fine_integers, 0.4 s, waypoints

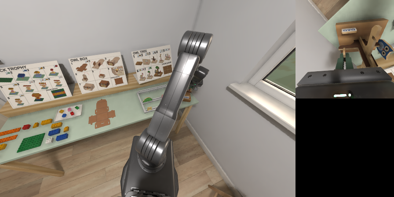R 629 -315 120, 38 -3 -93, 9 100 0, 6. Base. Camera -88 6 711, 68 7 -73, 10 -100 0
62914,-31508,12006,1310,27523,-198,556,0,0,0

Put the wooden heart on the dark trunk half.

62882,-31461,10464,1316,27518,-199,0,4,7,-1
